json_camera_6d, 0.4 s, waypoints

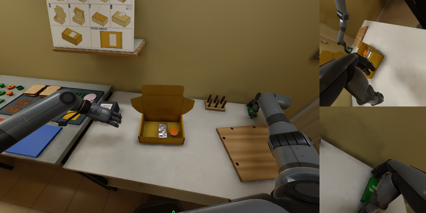R 635 29 811, 2 67 74, 35 -70 63, 94, tips 17 -9 123, 29 102 125, 6 102 125, -18 102 121. L -256 83 606, 8 41 91, -97 -17 16, 60, tips 16 -8 124, 27 -85 124, 6 -85 125, -16 -85 121. Base. Camera 1421, 0 -69 -72
{"right": {"position": [0.635, 0.029, 0.811], "rotation": [-0.937, -0.247, 0.247, 0.349, -0.697, 0.627], "gripper": 0.094, "thumb": [0.017, -0.009, 0.123], "index": [0.029, 0.102, 0.125], "middle": [0.006, 0.102, 0.125], "ring": [-0.018, 0.102, 0.121]}, "left": {"position": [-0.256, 0.083, 0.606], "rotation": [-0.216, 0.899, -0.382, -0.973, -0.166, 0.158], "gripper": 0.060, "thumb": [0.016, -0.008, 0.124], "index": [0.027, -0.085, 0.124], "middle": [0.006, -0.085, 0.125], "ring": [-0.016, -0.085, 0.121]}, "base": [0.000, 0.000, 0.000]}

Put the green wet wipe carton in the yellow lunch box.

{"right": {"position": [0.636, 0.030, 0.812], "rotation": [-0.937, -0.247, 0.248, 0.350, -0.697, 0.626], "gripper": 0.084, "thumb": [0.017, -0.002, 0.124], "index": [0.029, 0.098, 0.125], "middle": [0.006, 0.097, 0.125], "ring": [-0.018, 0.098, 0.121]}, "left": {"position": [-0.256, 0.083, 0.606], "rotation": [-0.216, 0.899, -0.382, -0.973, -0.166, 0.158], "gripper": 0.061, "thumb": [0.016, -0.008, 0.124], "index": [0.027, -0.085, 0.124], "middle": [0.006, -0.085, 0.125], "ring": [-0.016, -0.085, 0.121]}, "base": [0.000, 0.000, 0.000]}
